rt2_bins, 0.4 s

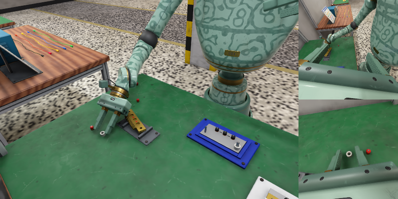R 634 -321 26, 84 -2 -54, -2 -100 0, 38. L 376 107 375, -22 -89 -40, -89 35 -30, 110. Camera 977 81 489, -70 -42 -58, -48 88 -6

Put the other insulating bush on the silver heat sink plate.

0 128 128 123 128 128 128 167 128 128 128 128 128 128 0
